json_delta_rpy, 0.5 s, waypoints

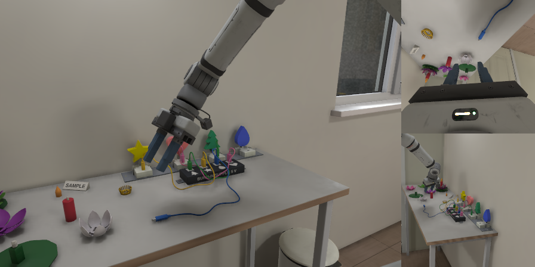R 508 378 136, -14 56 -81, -88 -44 -16, 44. Camera -40 432 339, 93 -28 -25, -29 -96 -2

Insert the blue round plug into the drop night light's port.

{"arm": {"position": {"x": -32.2, "y": -8.8, "z": -91.6}, "rotation": {"roll": 6.2, "pitch": 12.2, "yaw": -19.0}}}
